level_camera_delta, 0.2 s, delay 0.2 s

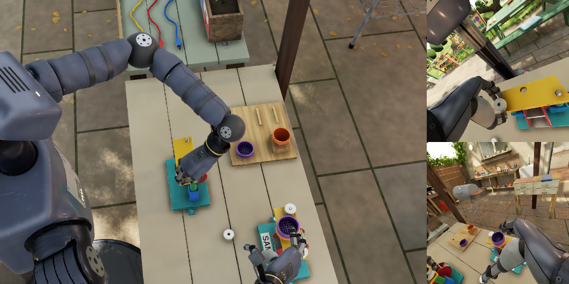R 164 1101 393, -25 64 72, 94 0 33, 96, tips 15 -12 123, 21 106 124, 4 106 125, -13 107 122, -28 104 102. L -30 1225 631, 0 100 1, 89 0 46, 33, tips 16 -22 124, 24 -70 125, 6 -70 125, -10 -43 56, -22 -41 51. Base. Camera 1403, 2 86 52, 100 -2 0

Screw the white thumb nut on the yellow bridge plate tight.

R500499499 L501500500500397499501t499500500i500498500m501498500r500502508l501502506 B500500500
